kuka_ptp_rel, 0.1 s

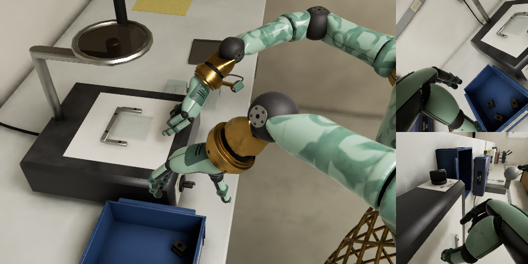R joints 93 41 85 84 -81 -32 -67, 549 -99 146, 70 0 -71, 0 100 0, 34, tips 13 7 105, 13 71 105, 5 37 62. L joints 154 34 41 102 109 55 -128, 444 161 261, 0 0 -100, -100 0 0, 81, tips 13 10 103, 18 -89 104, 3 -89 105. Torso joints 706. Camera 366 499 723, 14 -70 -70, -98 -19 -1

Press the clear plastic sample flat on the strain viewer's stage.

R: PTP_REL {A1 -1.84, A2 -2.22, A3 1.17, A4 -4.60, A5 2.50, A6 -0.26, A7 -4.41}
R: GRIP(23.3)
R: SET_index({index_x 0.0, index_y -1.4, index_z -0.1})
L: PTP_REL {A1 0.05, A2 0.03, A3 -0.01, A4 0.07, A5 -0.01, A6 0.01, A7 0.03}
